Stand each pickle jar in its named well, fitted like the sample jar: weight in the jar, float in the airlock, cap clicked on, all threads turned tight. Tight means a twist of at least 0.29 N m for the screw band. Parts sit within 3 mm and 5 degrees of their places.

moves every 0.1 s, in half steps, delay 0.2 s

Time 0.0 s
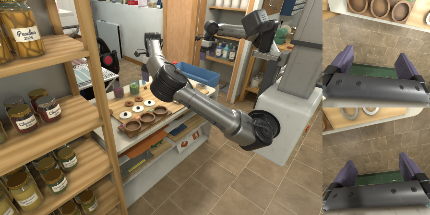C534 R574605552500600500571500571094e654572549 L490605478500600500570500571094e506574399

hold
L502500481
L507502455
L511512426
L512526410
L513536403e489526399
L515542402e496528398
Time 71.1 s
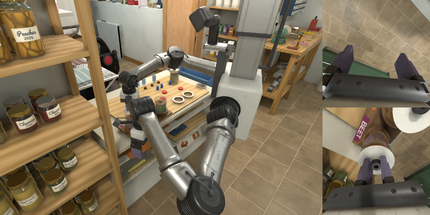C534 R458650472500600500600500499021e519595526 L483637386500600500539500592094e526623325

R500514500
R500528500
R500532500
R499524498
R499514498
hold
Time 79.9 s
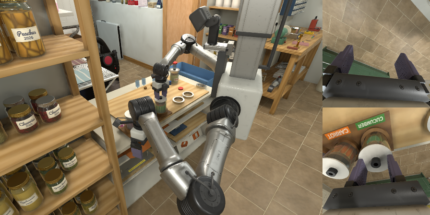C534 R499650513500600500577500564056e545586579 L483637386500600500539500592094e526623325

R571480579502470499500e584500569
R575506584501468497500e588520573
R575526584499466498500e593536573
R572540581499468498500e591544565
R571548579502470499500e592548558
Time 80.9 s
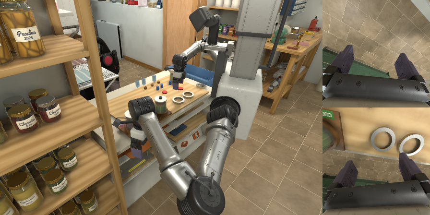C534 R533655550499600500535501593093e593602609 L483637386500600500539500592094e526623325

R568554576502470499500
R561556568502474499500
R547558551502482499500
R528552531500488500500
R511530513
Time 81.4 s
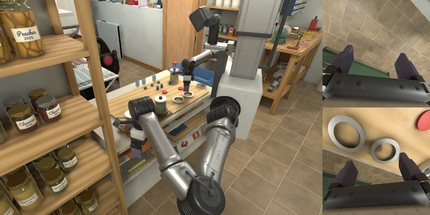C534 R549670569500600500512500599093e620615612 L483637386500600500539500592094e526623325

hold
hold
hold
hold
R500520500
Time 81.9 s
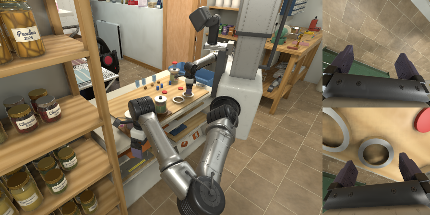C534 R552675572500600500508500600093e622617612 L483637386500600500539500592094e526623325

R500538500
R499544498
R499534498
R500530500
R500526500
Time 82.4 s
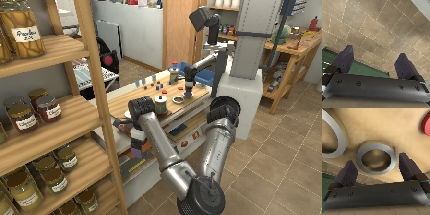C534 R551683571500600500508500600093e620619612 L483637386500600500539500592094e526623325

R500516500
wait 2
R500500500500500500481
hold
R500500500
hold
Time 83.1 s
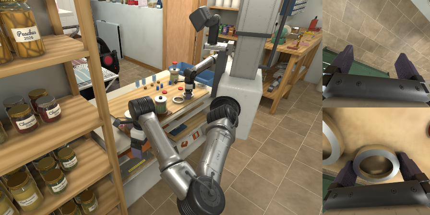C534 R552686571500600500508500600093e619619612 L483637386500600500539500592094e526623325

hold
hold
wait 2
R494466492500496500500
R483434479500492500500e478472500
R463426460500484500500
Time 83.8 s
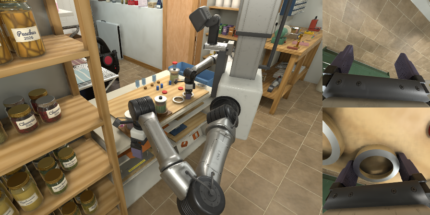C534 R552686571500600500508500600087e619619612 L483637386500600500539500592094e526623325

R446440442500478500500
R438450430499474498500
R436454426499472498500
R436454426500472500500e388452478
R434454427500472500500e390452470
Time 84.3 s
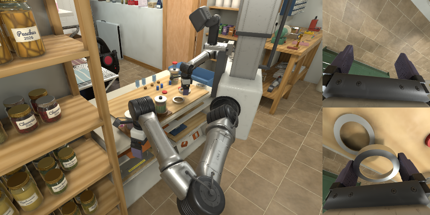C534 R540670558500600500491500600087e597608611 L483637386500600500539500592094e526623325

R434454427500472500500e397456465
R437454428498472501500e405462459
R437456428498472501500e409464453
R437456428500472500500e414464450
R433460425500472500500e413472444
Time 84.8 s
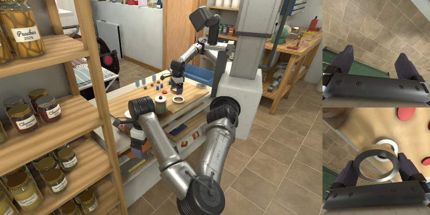C534 R523658540500600500466500594087e571597602 L483637386500600500539500592094e526623325

R432468424498470501500e415480439
R432480422498470501500e419486437
R432488424501470502500
R444496438501476502500
R461500456500482500500
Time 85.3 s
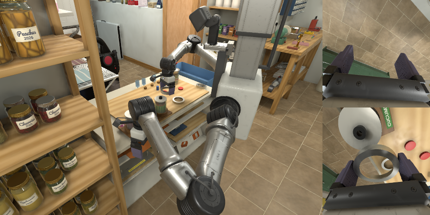C534 R506650520501600500443500582087e549592585 L483637386500600500539500592094e526623325

R481502478
hold
R498500501499500503500
hold
R500500500
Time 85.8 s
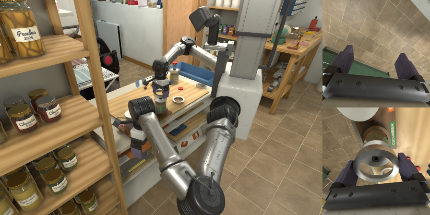C534 R499650512500600500434500575087e543593580 L483637386500600500539500592094e526623325

hold
hold
R500520500
R500538500
R500540500
R500528500
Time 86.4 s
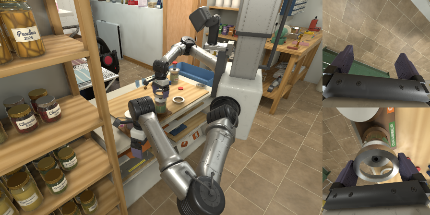C534 R499652512500600500434500575087e542595580 L483637386500600500539500592094e526623325

R500522500
R500520500
R500512500
R500504500
hold
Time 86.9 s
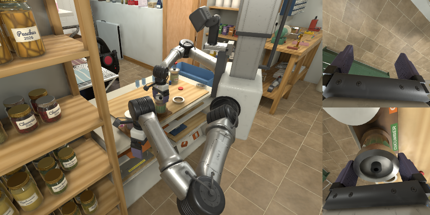C534 R499659512500600500434500575087e541598580 L483637386500600500539500592094e526623325

hold
R501504502500544500500e500488496
R501504502500588500500
R503504501500612500500
R503504501500614500500e501482493
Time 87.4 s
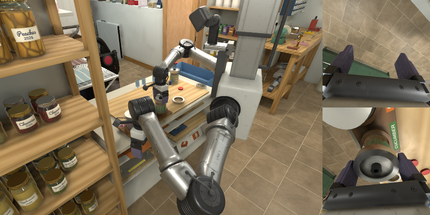C534 R499659512500600500458500591087e541596580 L483637386500600500538500592094e526623325

R502504499500612500500
R502504499500612500500e501480493
R502504499500612500500
R502504499500612500500e503478492
R502504499498612501500
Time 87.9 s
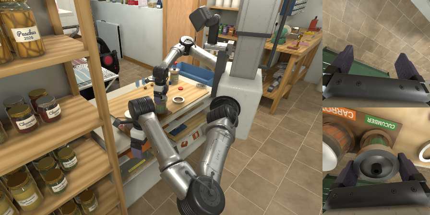C534 R499659512500600501554500584087e542592578 L483637386500600500539500592094e526623325

R502504499498614501500e502478490
R501504497498614501500
R501504497498612501500e503476488
R501504497498612501500
R499504498498612501500
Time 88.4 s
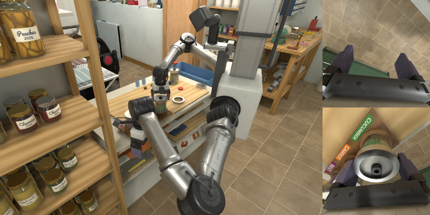C534 R499659512500600500600500500087e542586576 L483637386500600500539500592094e526623325

R499504498500612500500e501474484
R499504498501612502500
R499504498501612502500
R499504498501612502500e501470479
R497504499501614502500
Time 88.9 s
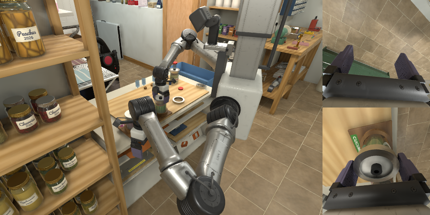C534 R499659512500600500555500417087e543579572 L483637386500600500539500592094e526623325

R497504499501614502500e502466472
R497504499501612502500
R498504501500612500500e502464468
R498504501500612500500
R498504501500612500500
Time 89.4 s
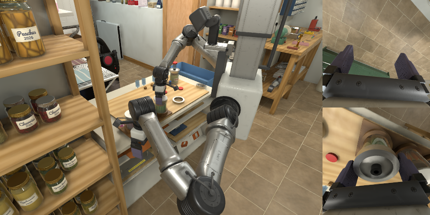C534 R499660512500600500459500409087e544571566 L483637386500600500538500592094e526623325

R498504501500612500500e499486480
R498504501500612500500e497504499
R499504503500612500500e499498494
R499502503500606500510
R499502503502568499500
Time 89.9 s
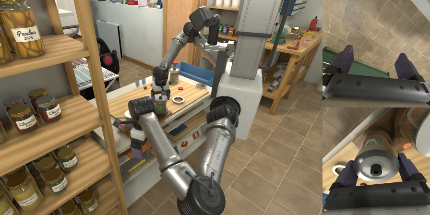C534 R499660512500600499401500484087e544567561 L483637386500600500539500592094e526623325

R501502502502528499500
hold
hold
hold
R499500498500492500500
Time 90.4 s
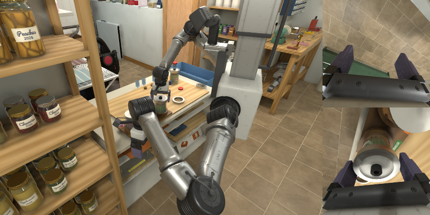C534 R499660512500600500401500515094e545564558 L483637386500600500539500592094e526623325

R500500500500458500500
R500500500500420500500
R500500500500398500500
R500500500500394500500
R500500500500396500500
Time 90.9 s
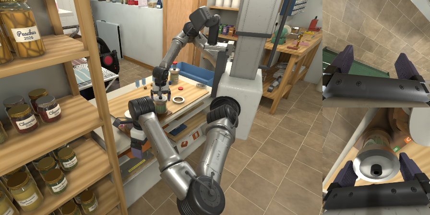C534 R499660512500600500405500468094e544569563 L483637386500600500539500592094e526623325

R500500500500396500500
R498500501500394500500
R500500500500394500500
R500500500500396500500e498526519
R500500500500396500500
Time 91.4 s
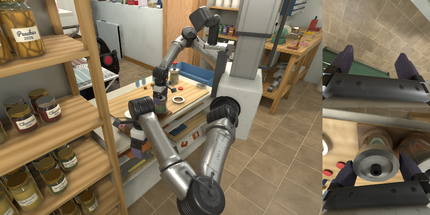C534 R499660512500600500470500404094e543578571 L483637386500600500539500592094e526623325

R500500500500396500500
R500502500500394500500e496526515
R500500500500394500500
R500500500500402500500
R500500500500438500500
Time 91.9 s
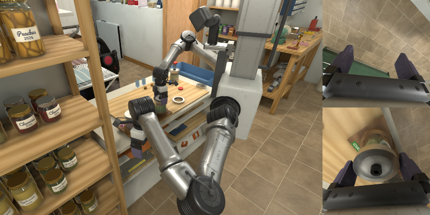C534 R499660512500600500559500420094e542584575 L483637386500600500539500592094e526623325

R500500500500476500500
R500500500500496500500
R500500500500500500481
hold
R500500500
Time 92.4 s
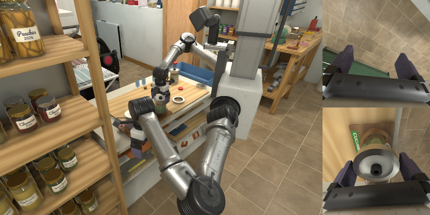C534 R499660512500600500580500439094e542587576 L483637386500600500539500592094e526623325

hold
hold
hold
R500502500500506500500
R500502500500542500500e501488493
R500504500500580500500
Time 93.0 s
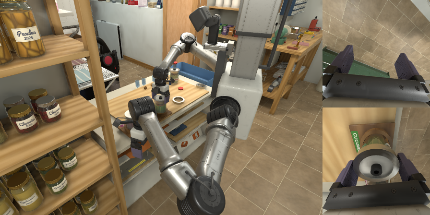C534 R499660512500600500579500439086e542587576 L483637386500600500539500592094e526623325

R500506500500600500500
R500506500500602500500e502476486
R502508499500604500500
R502510499500604500500
R502512499500604500500
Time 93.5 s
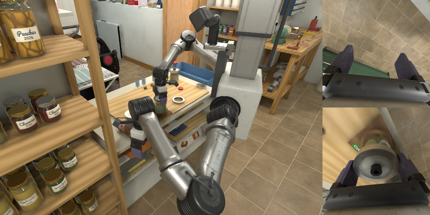C534 R499660512500600500518500402086e543581572 L483637386500600500539500592094e526623325

R503514501500602500500e499474480
R503514501500604500500
R503516501500604500500
R503518501500604500500
R503520501500600500500
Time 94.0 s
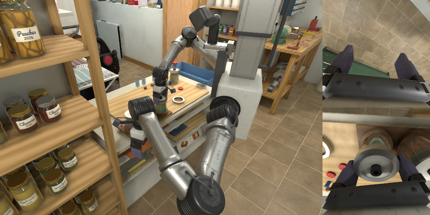C534 R499660512500600500432500426086e543574567 L483637386500600500538500592094e526623325

R504524500500578500500
R504526500500554500500
R504526500500542500500
R504526500500540500500e494492478
R504526500500542500500
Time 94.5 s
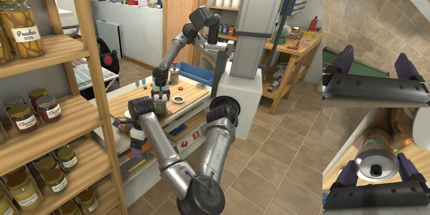C534 R499660512500600500401500486087e544569563 L483637386500600500539500592094e526623325

R504526500500542500500
R504524500502526499500
R507524501
R507524501499506498500
hold
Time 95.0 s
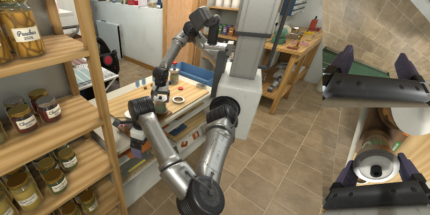C534 R498661512499600500401499512087e544566560 L483637386500600500538500592094e526623325

hold
R505512502499502498500
R504500500499500498510
R503498501
hold
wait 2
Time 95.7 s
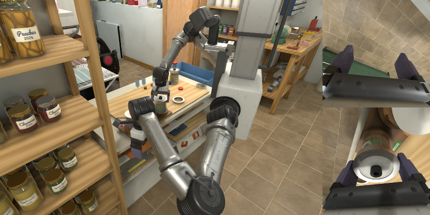C534 R499661512499600500401499512086e544566560 L483637386500600500539500592094e526623325

hold
R500494500
R500462500
R503428505500496500500
R523430534502476499500
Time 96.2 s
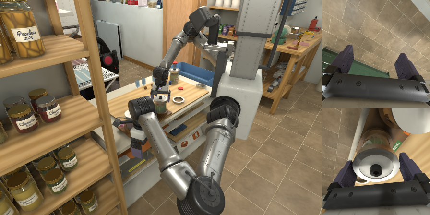C534 R499659512500600500401500512094e546565561 L483637386500600500539500592094e526623325

R543456566502454499500
R560484589502438499500
R565502595502434499500e578538607
R568514596502432499500e579558611
R567522594502432499500e582574607
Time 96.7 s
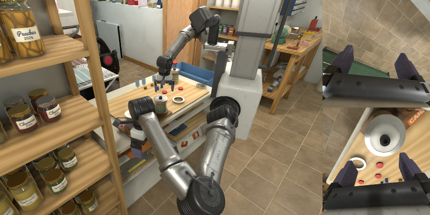C534 R508647526500600501402500479094e563565579 L483637386500600500539500592094e526623325

R568526592503432501500e590580596
R570526591504432500500e600588588
R572526590505432502500e609588574
R572526590505432502500e618584561
R571526588505432502500e625590549
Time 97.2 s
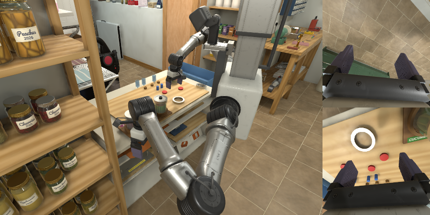C534 R526652550498600502432500426094e588586604 L483637386500600500539500592094e526623325

R574526589504432503500
R574526586504434505500
R574526585504432505500
R575526582503432505500
R575526584503432505500
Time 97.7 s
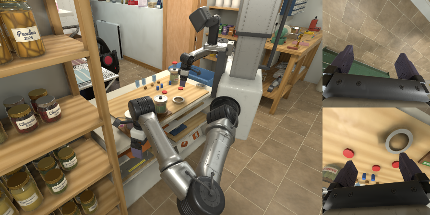C534 R545659573493600503486502401094e623610611 L483637386500600500539500592094e526623325

R577524583502432508500
R579524582502432508500
R582526578500432509500
R584526578499432507500
R584524578497432508500
